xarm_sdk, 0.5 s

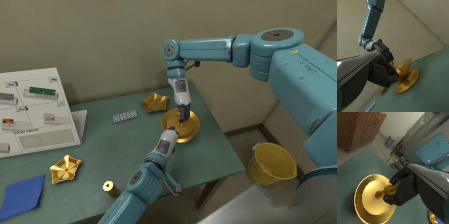R 464 -263 118, 0 1 -100, -94 33 1, 38, tips 15 20 124, 21 73 125, 4 73 125. L 411 -205 64, 46 -49 -74, -51 54 -67, 0, tips 14 -42 123, 21 -51 125, 4 -51 125. Base. Head -28 49. Camera 140 -36 573, 58 -31 -75, -46 -89 0
right.set_servo_cartesian([464.4, -263.0, 117.8, 179.6, 0.6, -109.2])
right.set_gripper_position(335)
right.move_thumb(15.3, 20.1, 123.9)
right.move_index(21.3, 73.0, 125.4)
right.move_middle(4.0, 72.8, 124.9)
left.set_servo_cartesian([411.2, -204.7, 64.3, -137.9, -0.1, -137.1])
left.set_gripper_position(0)
left.move_thumb(13.8, -42.3, 122.7)
left.move_index(20.9, -50.8, 125.1)
left.move_middle(4.3, -51.4, 125.2)
base.move(0.0, 0.0, 0.0)
head.move(-27.7, 48.8)

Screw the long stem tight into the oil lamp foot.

right.set_servo_cartesian([467.4, -265.9, 117.3, 179.9, -0.2, -56.6])
right.set_gripper_position(268)
right.move_thumb(15.3, 19.0, 123.9)
right.move_index(21.3, 62.9, 125.4)
right.move_middle(4.1, 64.8, 124.9)
left.set_servo_cartesian([411.7, -204.5, 61.5, -138.2, -0.2, -137.1])
left.move_thumb(15.7, -44.5, 121.8)
left.move_index(20.4, -46.9, 123.7)
left.move_middle(3.7, -49.2, 124.2)
